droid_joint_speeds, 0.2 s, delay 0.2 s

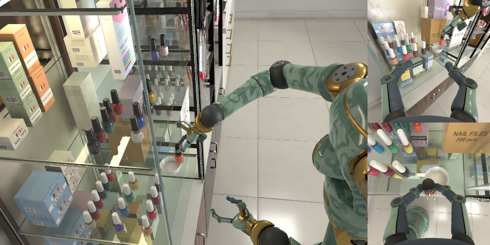R joints 54 58 -77 93 -140 42 -43, 480 -254 1090, 64 6 -77, 9 -100 0, 13, tips 0 -12 97, 0 12 97. L joints -16 13 -28 117 -144 17 -122, 320 -21 1111, 76 -63 -14, -64 -77 0, 48, tips 0 30 97, 0 -29 97. Torso joints 630. Camera 271 553 1855, 18 -76 -62, -98 -17 -7

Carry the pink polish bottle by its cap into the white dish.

[0.04, -0.16, 0.01, -0.29, 0.02, -0.01, -0.05, 1.00, 0.000, 0.000, 0.000, 0.000, 0.000, 0.000, -0.01, 0.00, 0.00, 0.00, 0.00, 0.00, 0.00, 0.42, 0.000, 0.000, 0.000, 0.000, 0.000, 0.000, 0.000]
